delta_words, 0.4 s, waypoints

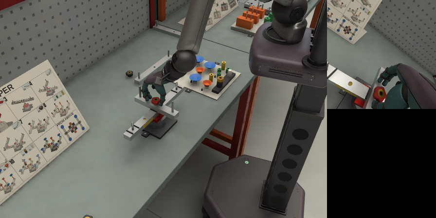R -36 785 962, 0 100 0, -79 0 61, 42, tips 15 18 124, 24 75 125, 7 75 125, -9 40 66, -21 39 60. Base. Camera 909, 0 65 76, 100 0 0

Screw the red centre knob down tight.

R right 4 down 1 near 2 ccw 57 tipright 1t500500500i500501500m500500500l500500500 B500500500
